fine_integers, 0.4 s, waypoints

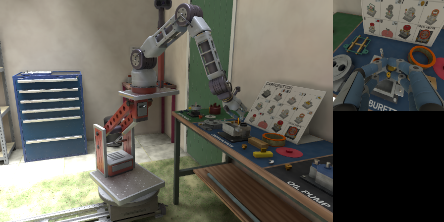R 784 222 132, 2 73 -68, 100 -2 0, 0, tips 18 -7 144, 18 5 144, -18 12 146, -18 -12 146. Base. Camera 1515 -885 473, -75 62 -25, 63 77 1
78427,22183,13161,-17590,-17241,-7676,0,1842,-746,14443,1842,539,14387,-1842,1155,14623,-1842,-1192,14618,0,0,0

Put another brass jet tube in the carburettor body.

78430,22275,10965,-17595,-17234,-7677,358,1842,-1041,14536,1842,923,14482,-1842,851,14522,-1842,-790,14518,-11,-16,0
